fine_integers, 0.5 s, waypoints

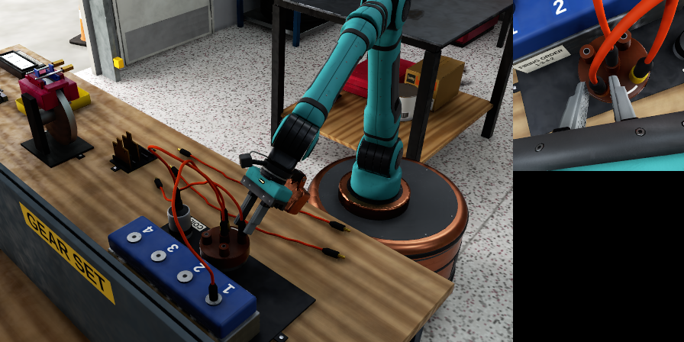R 744 465 126, 61 16 -78, 25 -97 0, 27. Camera 1064 1336 929, -30 -76 -58, -93 38 -1
74420,46494,12617,-28605,-3656,-10091,2728

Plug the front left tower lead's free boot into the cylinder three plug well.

72710,45281,13506,-28408,-2400,-10160,2746
